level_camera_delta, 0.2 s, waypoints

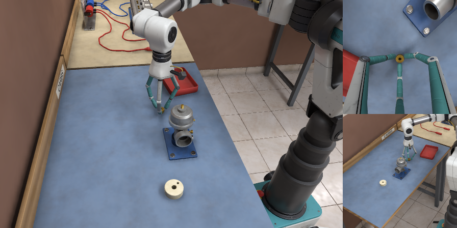R -15 625 753, 0 100 0, -91 0 -42, 27, tips 0 -20 199, 18 10 200, -17 9 200. Camera 647, 3 66 75, 100 -4 0

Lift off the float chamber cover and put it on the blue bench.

R502450497500500500517t500490500i509505500m490506500
